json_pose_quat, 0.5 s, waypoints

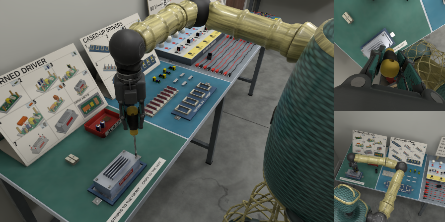R 562 178 220, -1 0 -100, -80 -60 0, 31. Base. Camera 197 647 726, 37 -69 -62, -87 -49 3
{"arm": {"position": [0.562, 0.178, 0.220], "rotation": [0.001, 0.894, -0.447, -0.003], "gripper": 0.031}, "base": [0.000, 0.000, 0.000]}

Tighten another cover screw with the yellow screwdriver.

{"arm": {"position": [0.560, 0.178, 0.220], "rotation": [0.000, 0.999, 0.053, -0.003], "gripper": 0.025}}
